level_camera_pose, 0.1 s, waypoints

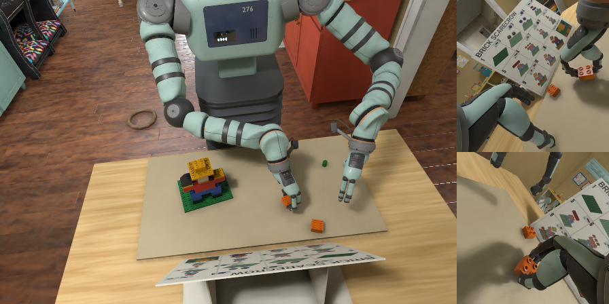R 124 773 483, 0 100 0, 38 0 -92, 27, tips 13 17 105, 18 57 105, 3 58 106. L 269 700 473, 0 100 0, 34 0 94, 70, tips 13 2 105, 18 -80 105, 3 -80 105. Base. Camera 1594, -6 75 66, 100 8 0
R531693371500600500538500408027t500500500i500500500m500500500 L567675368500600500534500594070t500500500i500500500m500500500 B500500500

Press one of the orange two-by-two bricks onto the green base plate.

R521691378500600500540500408011t503529490i500480493m501490496 Li500501500 B501500500
